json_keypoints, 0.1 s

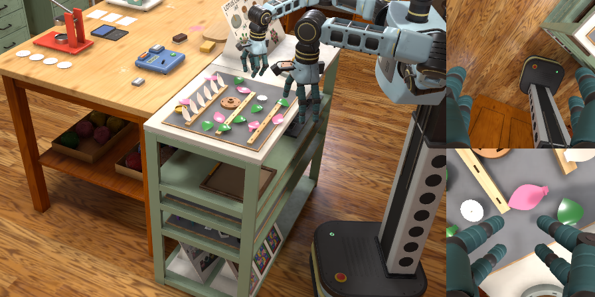R 526 -276 960, 5 3 -100, 56 -83 0, 34, tips 19 -25 131, 19 25 131, -19 25 131, -19 -25 131. L 431 349 1190, 0 0 -100, 24 -97 0, 112, tips 19 66 131, 19 -66 131, -19 -66 131, -19 66 131. Base. Camera 632 1559 1918, 0 -81 -59, -100 -2 3
{"right": {"points": [520.3, -279.8, 1079.6, 510.6, -253.6, 959.8, 540.9, -298.2, 959.8], "thumb": [18.6, -25.0, 131.3], "index": [18.6, 25.1, 131.2], "middle": [-18.6, 24.6, 130.9], "ring": [-18.6, -24.9, 131.1]}, "left": {"points": [431.0, 349.1, 1309.5, 447.2, 285.0, 1189.7, 415.0, 412.7, 1189.4], "thumb": [18.6, 66.1, 131.0], "index": [18.6, -66.1, 131.0], "middle": [-18.6, -66.1, 131.0], "ring": [-18.6, 66.1, 131.0]}, "base": [0.0, 0.0, 0.000]}

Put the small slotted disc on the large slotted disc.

{"right": {"points": [569.9, -219.0, 1080.8, 563.6, -191.9, 961.0, 591.1, -238.5, 961.2], "thumb": [18.6, -25.5, 131.3], "index": [18.6, 25.2, 131.1], "middle": [-18.6, 24.8, 130.9], "ring": [-18.6, -24.5, 131.4]}, "left": {"points": [431.1, 349.7, 1309.4, 447.1, 285.3, 1189.7, 415.0, 413.0, 1189.2]}, "base": [-0.1, 0.0, 0.000]}
